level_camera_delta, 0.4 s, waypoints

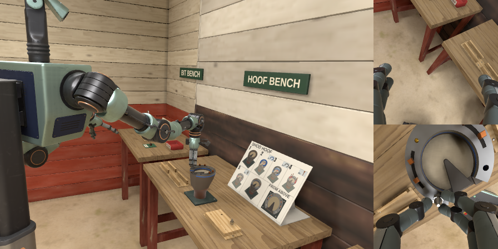R 57 494 1248, 0 100 0, -11 0 -99, 11, tips 0 -14 145, 12 16 146, -12 11 146. L -456 395 1395, 33 75 58, 95 -25 -21, 126, tips 0 75 145, 12 -74 147, -12 -74 147. Base. Camera 675, 1 22 97, 100 -4 0

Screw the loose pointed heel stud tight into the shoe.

R498501499500399500507t500496500i500501501m500507500 L500500499500500500499t500500500i500501500m500501500 B500501500
